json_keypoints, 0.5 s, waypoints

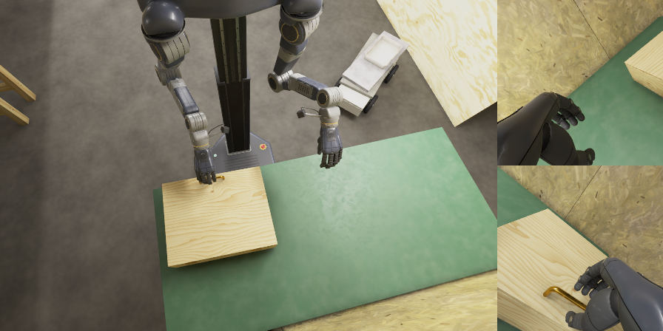R 384 -172 1021, 18 0 -98, 98 0 18, 34, tips 15 21 125, 21 69 126, 4 70 125, -12 70 122, -28 72 109. L 434 260 1112, 18 -2 -98, -98 8 -18, 45, tips 14 -17 125, 21 -77 126, 4 -78 125, -13 -78 122, -28 -80 109. Base. Camera 799 -99 2060, -38 7 -92, 20 98 0
{"right": {"points": [362.5, -172.5, 1139.5, 357.2, -172.4, 1016.7, 410.1, -172.5, 1026.2], "thumb": [15.1, 20.6, 125.3], "index": [20.6, 69.2, 125.9], "middle": [3.7, 69.6, 125.3], "ring": [-12.5, 70.0, 121.8], "little": [-27.8, 71.6, 109.1]}, "left": {"points": [412.9, 262.5, 1229.6, 402.3, 262.9, 1105.7, 466.4, 257.5, 1117.4], "thumb": [14.4, -16.9, 124.5], "index": [21.3, -77.1, 125.6], "middle": [4.1, -77.5, 125.2], "ring": [-12.6, -77.9, 121.7], "little": [-27.6, -79.8, 109.3]}, "base": [0.0, 0.0, 0.000]}

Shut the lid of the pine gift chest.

{"right": {"points": [343.7, -173.3, 1194.2, 333.8, -173.2, 1070.6, 395.6, -173.3, 1081.5], "thumb": [15.1, 17.8, 124.6], "index": [20.6, 75.0, 125.1], "middle": [3.7, 75.7, 125.3], "ring": [-12.5, 76.2, 121.8], "little": [-27.7, 77.8, 109.1]}, "left": {"points": [413.0, 262.6, 1229.4, 402.2, 263.0, 1105.5, 466.5, 257.5, 1117.3], "thumb": [14.5, -16.7, 124.5], "middle": [4.1, -77.6, 125.2], "ring": [-12.6, -78.1, 121.7], "little": [-27.6, -80.0, 109.3]}, "base": [0.1, 0.0, 0.000]}
